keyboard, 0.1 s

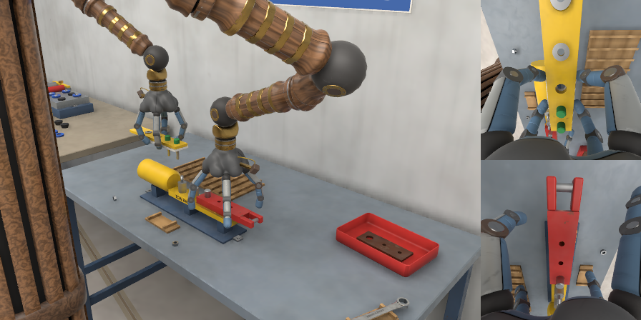R -44 635 1193, -1 100 0, -100 -1 -5, 177, tips 0 -96 179, 145 0 158, 0 100 179, -142 0 161. L -276 541 1492, 0 100 0, 0 0 100, 80, tips 0 50 178, 50 -1 178, 1 -49 178, -49 2 178. Base. Camera 735, 0 38 92, 100 0 0

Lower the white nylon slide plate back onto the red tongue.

R> d2 r14 s1 x13 thumb 0 1 0 middle 0 -4 0 L> x15
